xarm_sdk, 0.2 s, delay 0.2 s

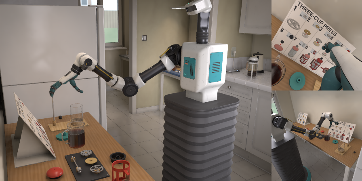R 597 -414 267, 0 1 -100, 99 -13 0, 96, tips 14 -36 107, 21 129 107, 4 130 108, -13 131 105, -31 124 85. Base. Camera 1051 1027 686, -52 -82 -26, -85 53 1
arm.set_servo_cartesian([597.1, -413.6, 266.8, -179.8, -0.4, 82.5])
arm.set_gripper_position(850)
arm.move_thumb(14.1, -36.3, 106.8)
arm.move_index(21.1, 129.4, 107.1)
arm.move_middle(3.8, 130.0, 108.4)
arm.move_ring(-12.7, 130.7, 104.9)
arm.move_little(-30.5, 124.1, 84.6)
base.move(0.0, 0.0, 0.0)

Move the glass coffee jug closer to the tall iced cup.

arm.set_servo_cartesian([597.8, -401.3, 259.2, -179.7, -0.5, 73.0])
arm.move_thumb(14.9, -33.1, 108.6)
arm.move_index(21.1, 128.3, 108.2)
arm.move_middle(3.8, 128.9, 108.6)
arm.move_ring(-12.7, 128.3, 106.9)
arm.move_little(-30.6, 123.3, 85.4)
base.move(0.1, 0.1, 0.0)
